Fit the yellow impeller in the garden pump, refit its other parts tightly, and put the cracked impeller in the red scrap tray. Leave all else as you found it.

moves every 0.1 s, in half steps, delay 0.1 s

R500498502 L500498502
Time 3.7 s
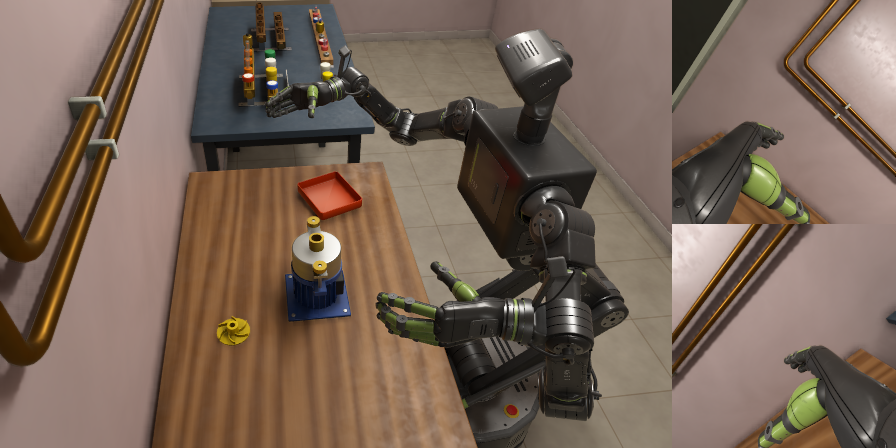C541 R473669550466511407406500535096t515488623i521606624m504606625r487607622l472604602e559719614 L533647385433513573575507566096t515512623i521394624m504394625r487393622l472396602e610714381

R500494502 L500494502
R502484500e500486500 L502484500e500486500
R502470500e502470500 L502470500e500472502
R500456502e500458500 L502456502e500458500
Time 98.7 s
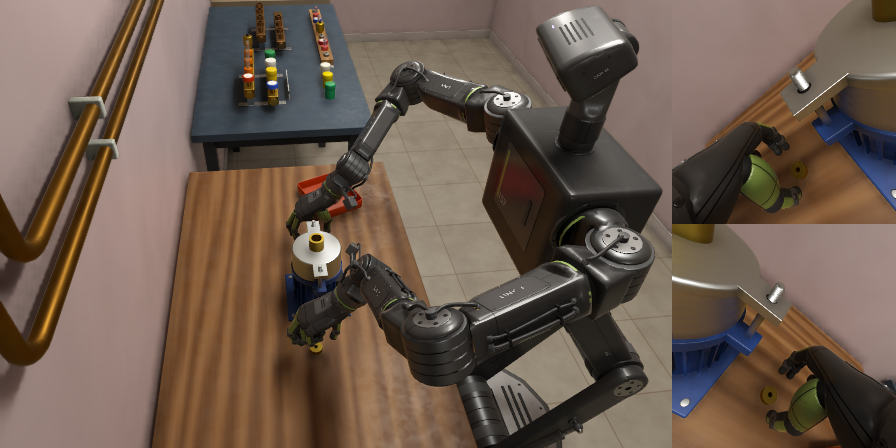C541 R488734504500600500401500486054t515512624i524581626m506582625r490540566l479539559e552657567 L495733423500600500599500514054t515488624i524419625m506419625r490460566l478461560e540652360

hold
L500496498
hold
hold
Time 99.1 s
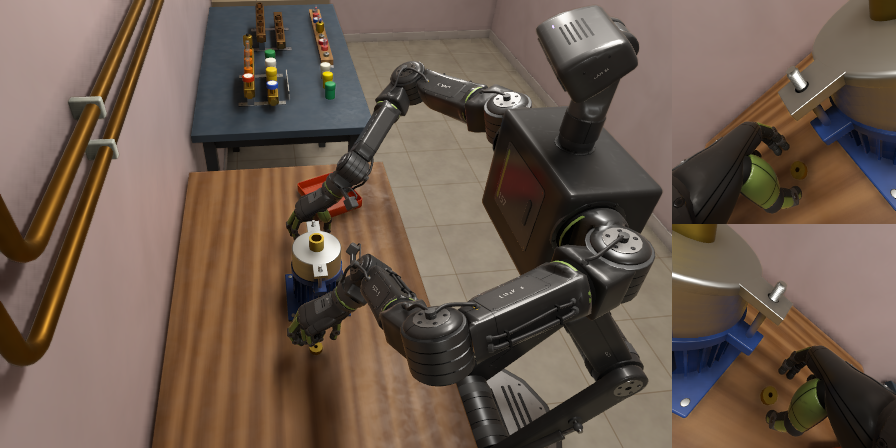C541 R488734504500600500401500486054t515512624i524581626m506582625r490540566l479539559e552657567 L495733424500600500599500514054t515488624i524419625m506419625r490460566l478461560e540652360

hold
hold
hold
R502496496 L502498496
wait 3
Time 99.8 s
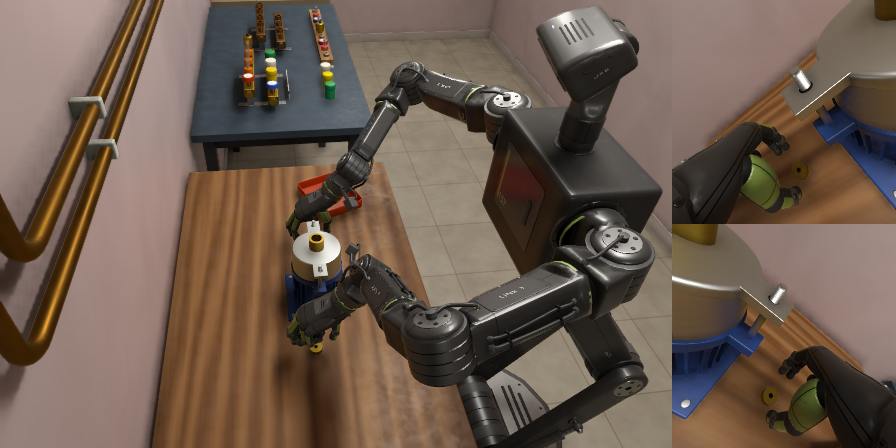C541 R488734504500600500401500486054t515512624i524581626m506582625r490540566l479539559e552657567 L494733423500600500599500514054t515488624i524419625m506419625r490460566l478461560e540652360

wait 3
R502518500t500506500i500495500m500495500 L502520500t500494500i500505500m500505500
R502538500 L500540502
R502542500i500495500m500495500 L500542502i500505500
R502532500t500504500i500494500m500495500 L500530500t500496500i500505500m500504500
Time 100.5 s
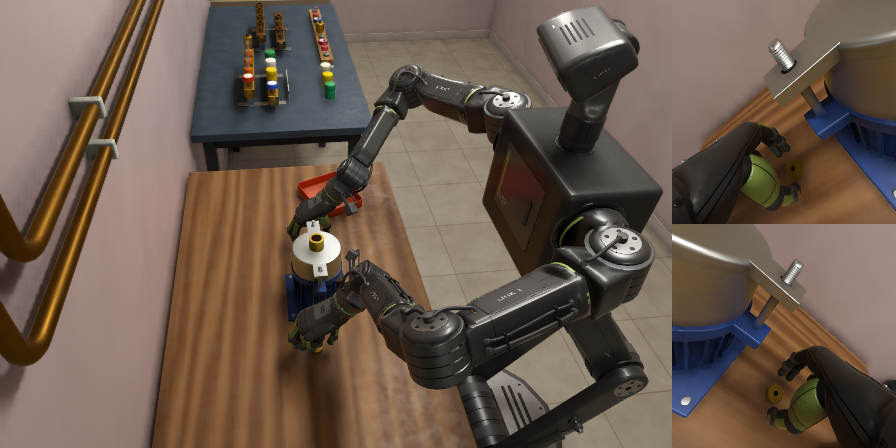C541 R488740504500600500401500486045t515517624i524577626m506577625r490540566l479539559e551659566 L494739424500600500599500514045t515483624i524423625m506423625r490460566l478461560e540656361

R502516500t500504500i500494500m500495500 L502516498t500497500i500505500m500504500
Rt500504500i500494500m500495500 Lt500497500i500505500m500504500
Rt500504500i500493500m500495500 Lt500497500i500505500m500504500
Rt500504500i500493500m500495500 Lt500497500i500505500m500504500
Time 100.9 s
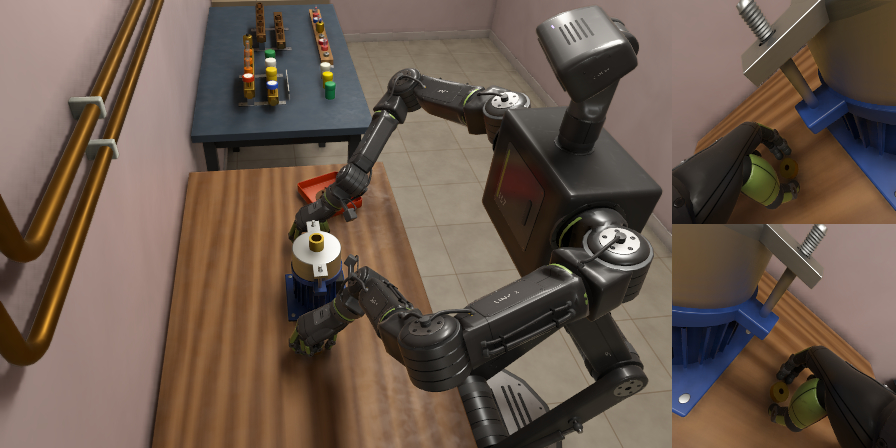C541 R488743504500600500401500486035t515521624i524570626m506572625r490540566l479539559e551661566 L494742424500600500599500514036t515480624i524429625m506428625r490460566l478461560e540659362

Rt500504500i500493500m500495500 Lt500496500i500505500m500504500
Rt500504500i500493500m500495500 Li500505500m500504500
Rt500501500i500497499m500495500 Lt500496500i500505500m500504500
Rt500499500m500495500 Lt500496500i500506500m500504500
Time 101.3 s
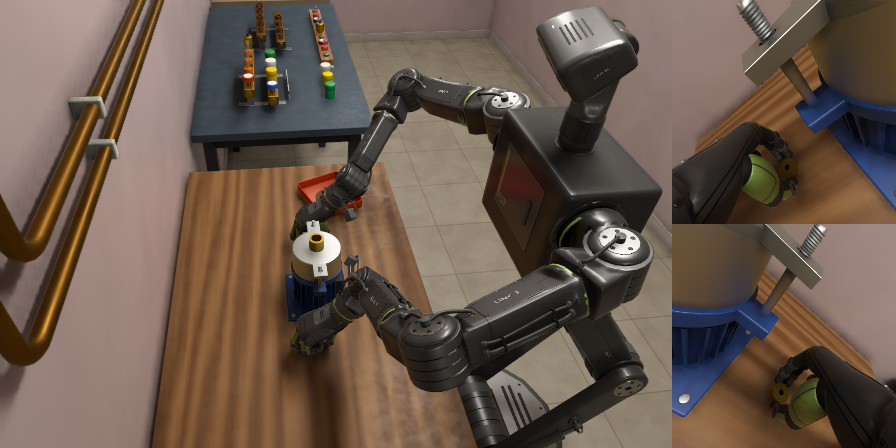C541 R488743504500600500401500486025t515524625i524563626m506565625r490540566l479539559e551661566 L494742423500600500599500514027t515476624i524435626m506433625r490460566l478461560e540659362

Rm500495500 Lt500501500i500500499m500504500
Rt500502500m501500500 Li499499499m500504500
Rt500510498i499496499m500499499r500501499 Lt500496500i499504500m500501500
Rt501516496i499494498m500496497r500500497l500500497 Lt501488498i499507499m500502499r500500498l500500499
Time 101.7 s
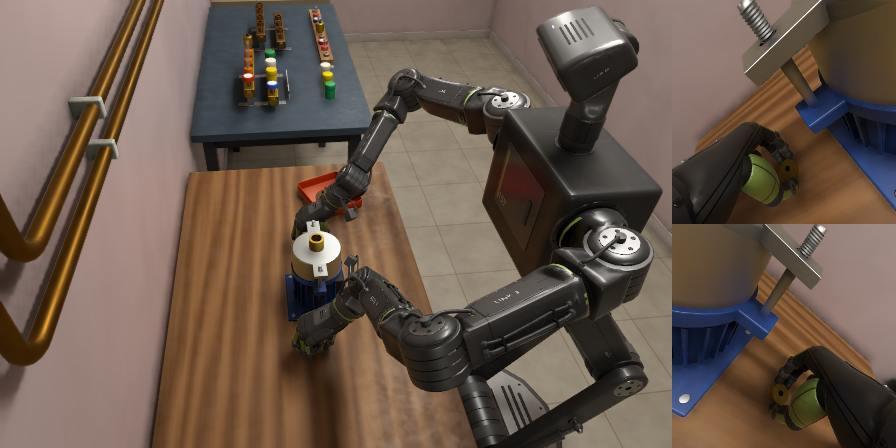C541 R488743504500600500401500486025t515522625i524562625m506562626r490540566l479539559e551661566 L494742423500600500599500514026t515477624i524436625m506437625r490460566l478461560e540659362

R502496498t501517496i499492498m500493497l501500497 L502496500t501489498m500501499r500500497l501500497
R502476498500494500500m500492497r500500497 L502476500500506500500t501489497i499506498m500503498e500480494
R502450498500488500500i498491497r500500497l501501498 L502452500500512502500t501488497i499507498m500504498r500500497l501499497e501462486
R504426494500482500500t501516496r500500497l501500498 L502428502500516502500t501488497i499508498m500505498r500500497e503448482
